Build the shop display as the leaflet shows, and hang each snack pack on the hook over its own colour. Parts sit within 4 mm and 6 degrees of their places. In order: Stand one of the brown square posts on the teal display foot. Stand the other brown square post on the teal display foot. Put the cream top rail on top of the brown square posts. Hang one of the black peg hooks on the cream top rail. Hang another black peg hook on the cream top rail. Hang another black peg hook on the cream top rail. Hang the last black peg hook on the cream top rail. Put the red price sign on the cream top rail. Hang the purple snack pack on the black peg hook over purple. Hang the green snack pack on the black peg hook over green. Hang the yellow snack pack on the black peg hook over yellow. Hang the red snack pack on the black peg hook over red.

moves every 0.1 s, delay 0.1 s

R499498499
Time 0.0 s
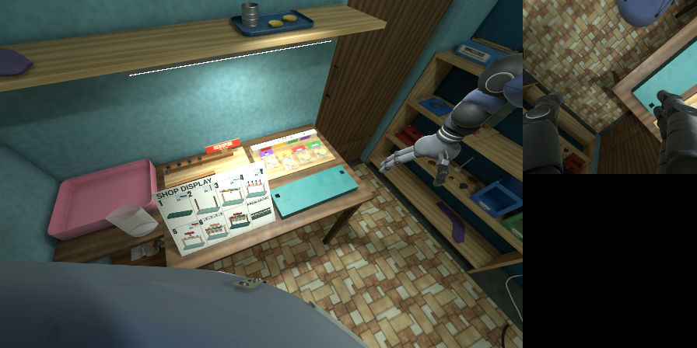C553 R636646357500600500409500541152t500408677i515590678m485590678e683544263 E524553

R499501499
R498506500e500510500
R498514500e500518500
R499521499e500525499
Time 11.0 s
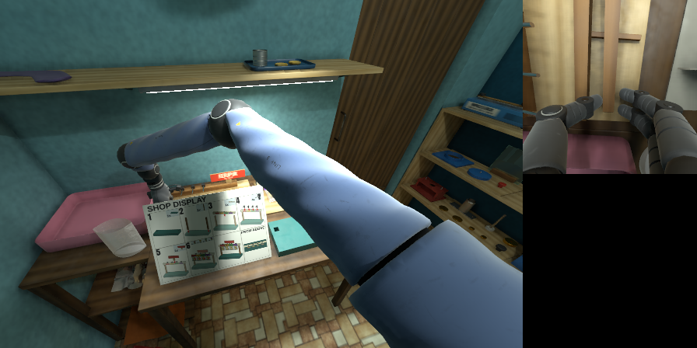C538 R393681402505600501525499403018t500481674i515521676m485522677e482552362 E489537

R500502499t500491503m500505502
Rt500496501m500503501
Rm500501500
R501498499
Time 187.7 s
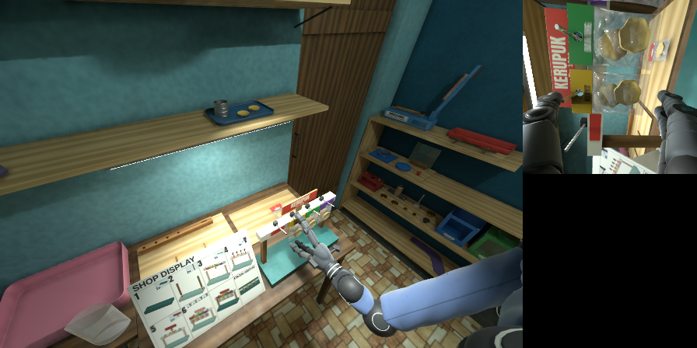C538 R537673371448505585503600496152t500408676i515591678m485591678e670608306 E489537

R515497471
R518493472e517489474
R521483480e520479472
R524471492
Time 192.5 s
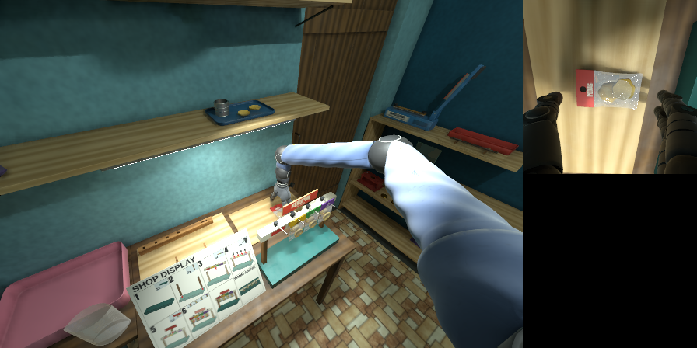C538 R527714440502600498552497414152t500408676i515591678m485591678e596581374 E489537

hold
R499507498t500505500i500495500m500495500
R498515498
R497519498t500505500m500495500
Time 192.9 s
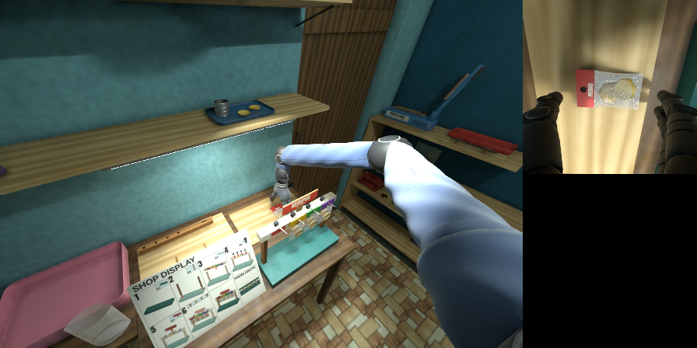C538 R527717440502600498552497414152t500411677i515587679m485588678e595583374 E489537

R498517499t500504500i500496500m500496500
R499510498t500504500m500496500
R499502499t500503500i500496500m500496500
Rt500504500i500497499m500496499
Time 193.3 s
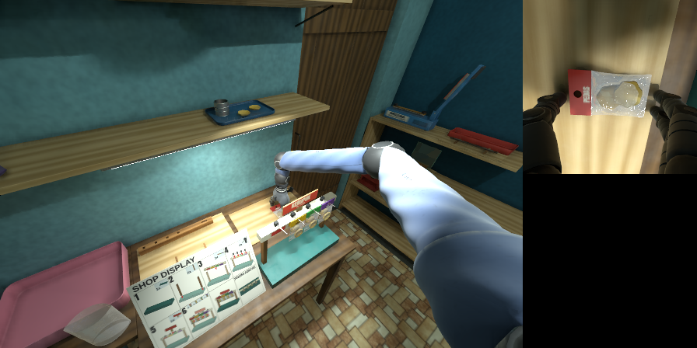C538 R527723440502600498551498414144t500416677i515582679m485582678e594586374 E489537

Ri500497499m500496499
Rt500504500i500496500m500496500
Rt500504500i500495500m500495500
Rt500504500i500495500m500494500
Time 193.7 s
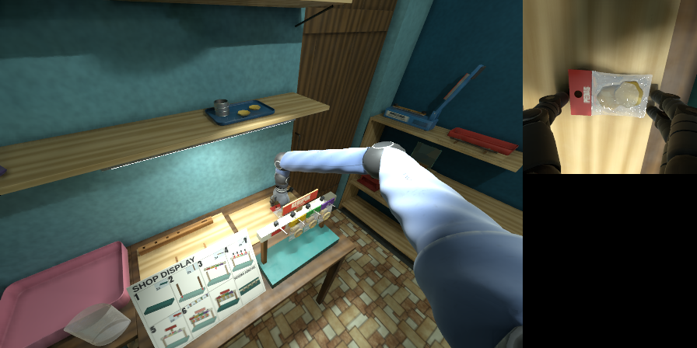C538 R526723440501600498551498414135t500419676i515577678m485576678e594586374 E489537

Rt500504500i500495500m500495500
Rt500504500i500495500m500495500
Rt500499500i500495500m500500501
Rt500503501i500499500m500497500
Rt500507502i500498501m500495501
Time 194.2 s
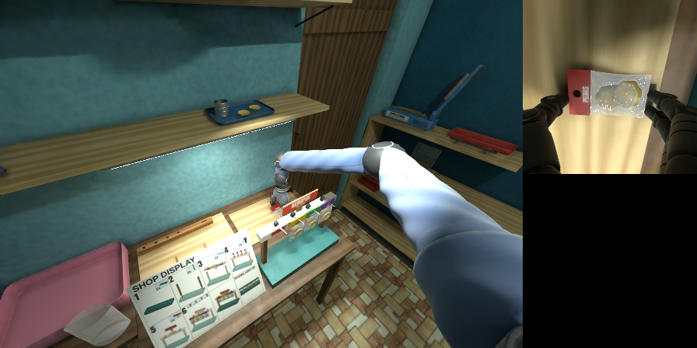C538 R526723440502600498552498414130t500420676i515572678m485572678e594586374 E489537

R499496499t500510502i500496501m500493501
R500487499m500494501e500493501
R499474499501500501500t500509502i500493501m500492501e506486501
R497459497505500504500e523479497
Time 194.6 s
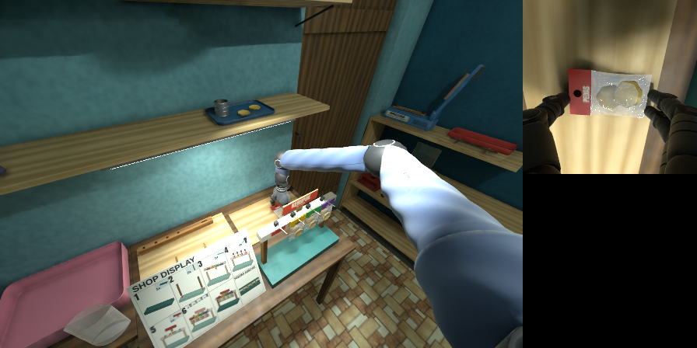C538 R526718440501600499552499414128t500422676i515573678m485572678e596583374 E489537

R495448495510500507500e542477489
R493440494516500510500
R490437493520500513500
R488437492522500515500
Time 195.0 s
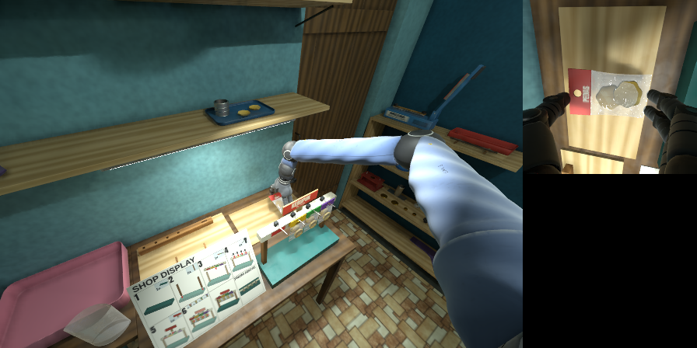C538 R523694439488597521550524417128t500422677i515572678m485572678e619573366 E489537

R488438493523500516500
R488440492525500517500e559497460
R489443492526499517500
R490444492526499517500
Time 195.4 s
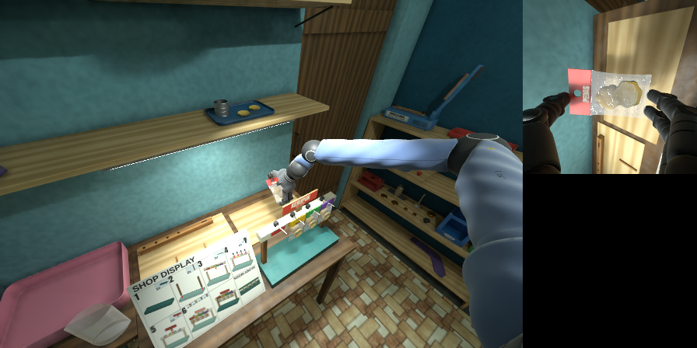C538 R518669438468579552541561432128t500422677i515572678m485572678e642570351 E489537

R492445491526499518500
R494449491525500517500
R496452491524500516500e530518465
R496454491523499515500e523518471
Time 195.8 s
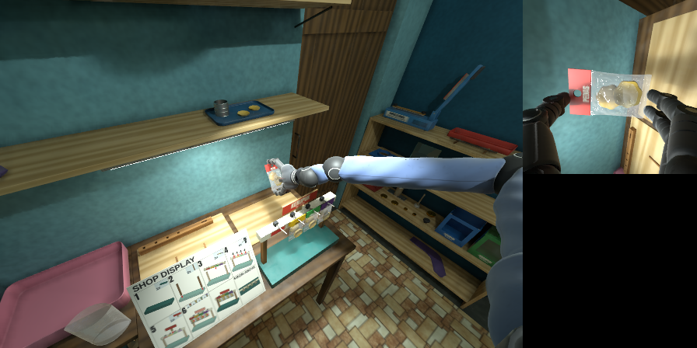C538 R514646435454548575524588458128t500422677i515572678m485572678e657576336 E489537

R497454491523499515500e517520476
R500452490524500515500e511524481
R503448487525500516500e507526484
R508447483525500516500e504525487
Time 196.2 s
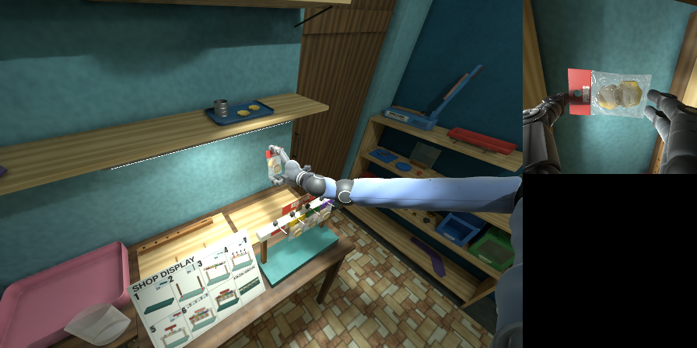C538 R514624431447513584505599488128t500422677i515572678m485572678e662583328 E489537

R515447477525501515500e505523486
R521453470523501514500e507519484
R530466463518501511500e514511476
R537482457513501508500e521504468
